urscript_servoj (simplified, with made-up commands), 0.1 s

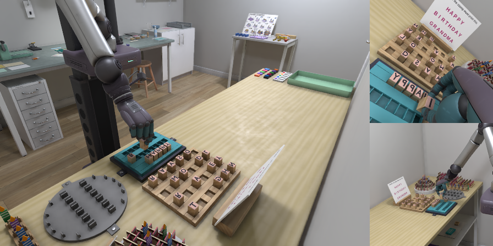R joints 51 51 30 104 16 -2 -56, 551 -178 92, 0 0 -100, 100 4 0, 6, tips 15 32 124, 16 62 125, 7 45 63, -10 43 56, -22 42 51. Torso joints 750. Camera 1024 -537 503, -55 66 -51, 76 65 2
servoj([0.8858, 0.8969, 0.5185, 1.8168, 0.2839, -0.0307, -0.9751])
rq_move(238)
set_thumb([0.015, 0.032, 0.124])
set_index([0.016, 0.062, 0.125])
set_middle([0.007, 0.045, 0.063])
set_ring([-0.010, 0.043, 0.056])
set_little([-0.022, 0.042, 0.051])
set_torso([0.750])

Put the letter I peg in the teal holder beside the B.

servoj([0.9693, 0.9135, 0.5500, 1.8231, 0.2443, -0.0148, -1.0030])
rq_move(255)
set_thumb([0.020, 0.069, 0.105])
set_index([0.022, 0.026, 0.105])
set_little([-0.021, 0.042, 0.051])
